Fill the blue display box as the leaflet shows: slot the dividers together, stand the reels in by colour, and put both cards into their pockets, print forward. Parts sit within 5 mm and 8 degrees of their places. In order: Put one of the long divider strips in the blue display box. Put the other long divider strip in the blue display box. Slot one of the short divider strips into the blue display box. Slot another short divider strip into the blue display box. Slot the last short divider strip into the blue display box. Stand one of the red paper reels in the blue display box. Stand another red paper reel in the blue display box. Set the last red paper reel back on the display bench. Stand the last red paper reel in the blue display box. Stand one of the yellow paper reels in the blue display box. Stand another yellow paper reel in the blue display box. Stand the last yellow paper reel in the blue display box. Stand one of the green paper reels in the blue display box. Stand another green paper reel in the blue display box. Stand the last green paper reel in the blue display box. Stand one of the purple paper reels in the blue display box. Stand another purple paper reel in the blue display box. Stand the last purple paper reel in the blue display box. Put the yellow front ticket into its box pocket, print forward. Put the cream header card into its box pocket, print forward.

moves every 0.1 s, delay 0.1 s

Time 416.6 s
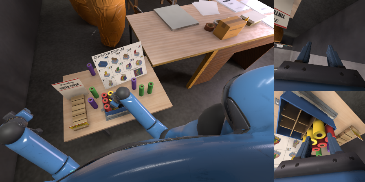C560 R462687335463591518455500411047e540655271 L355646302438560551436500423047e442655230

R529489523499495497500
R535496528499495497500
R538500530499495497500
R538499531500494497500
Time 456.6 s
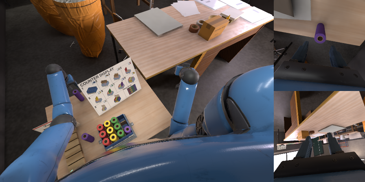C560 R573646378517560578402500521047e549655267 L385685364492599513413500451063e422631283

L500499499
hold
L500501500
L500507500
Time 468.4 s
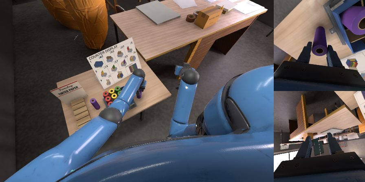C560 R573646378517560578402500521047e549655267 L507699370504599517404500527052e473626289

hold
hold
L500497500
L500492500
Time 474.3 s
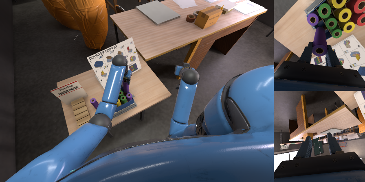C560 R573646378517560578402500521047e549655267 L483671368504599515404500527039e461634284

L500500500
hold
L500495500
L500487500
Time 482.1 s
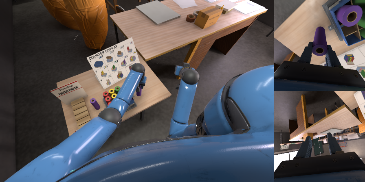C560 R573646378517560578402500521047e549655267 L506687371504599515404500527039e472627288

L465464503
L462469501
L463479496
L468491491
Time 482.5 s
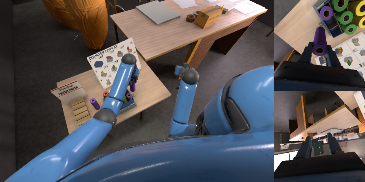C560 R573646378517560578402500521047e549655267 L493671372505599515404500527039e466629288

L480503490
L492510492
L498508495
hold
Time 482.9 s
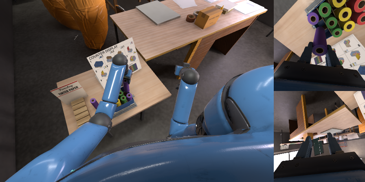C560 R573646378517560578402500521047e549655267 L483671368504599515404500527039e462633285

hold
hold
L500491500
L500481500
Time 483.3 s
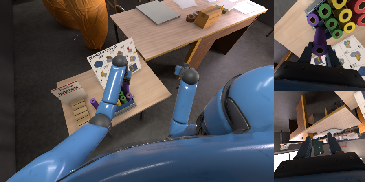C560 R573646378517560578402500521047e549655267 L483672368504599515404500527039e461634284

L501467501501500500500
L503461505502500500500
L509484514504500501500
L515513523506499501500
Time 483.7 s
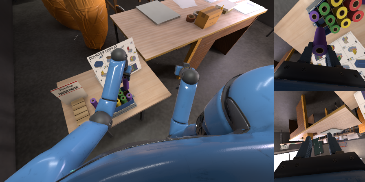C560 R573646378517560578402500521047e549655267 L484659369504599517404500527039e462631287

L518531528507499502500
L518538529508499502500
L519541526507499502500
L519540524506499501500
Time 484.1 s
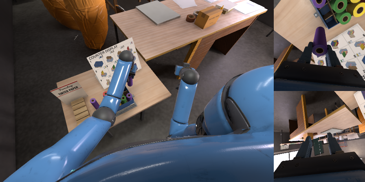C560 R573646378517560578402500521047e549655267 L490667379502597524404495526039e466627290

L514538525509500502500
L509535526511501502500
L513523505504500500500
L520507474494500497500
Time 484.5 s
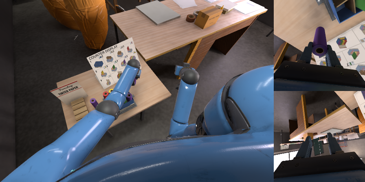C560 R573646378517560578402500521047e549655267 L497687392498593537404488525039e471619296

L521500456488500496500
L518500450485501497500
L512506461488502498500
L505513478493501499500
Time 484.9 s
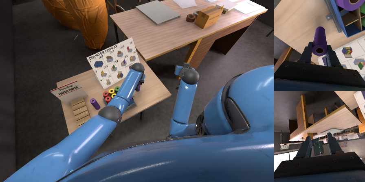C560 R573646378517560578402500521047e549655267 L506689376503597523404497526039e473626289

L502511491
hold
L500501500499500499500
hold
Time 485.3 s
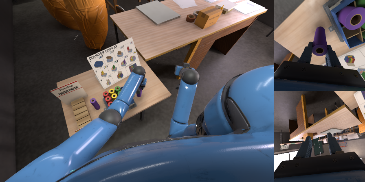C560 R573646378517560578402500521047e549655267 L507693370504598517404499527039e473627287

hold
hold
L500499500
L500501501
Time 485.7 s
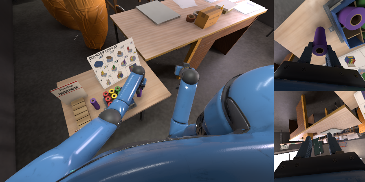C560 R573646378517560578402500521047e549655267 L507693370505599516404500527039e473627288

L500507500
L500512500
L500513499
L500511499
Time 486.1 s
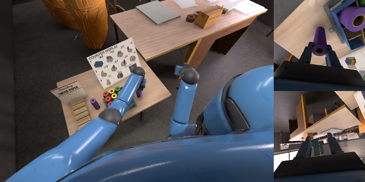C560 R573646378517560578402500521047e549655267 L507696370505599516404500527039e473626288

L499506499
L500501500501500500524
hold
hold
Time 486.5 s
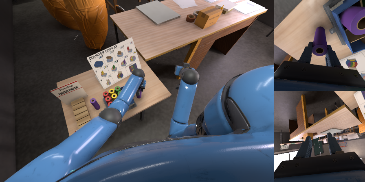C560 R573646378517560578402500521047e549655267 L507699370505598517404500527039e473626288

hold
hold
hold
L499498500
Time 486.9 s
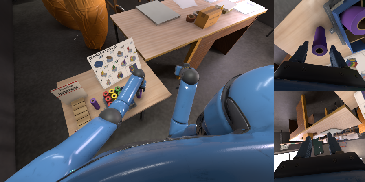C560 R573646378517560578402500521047e549655267 L507699370505598517404500527063e473626288

L500493500
L500486500499500500500
L500476501
L500471502499500500500
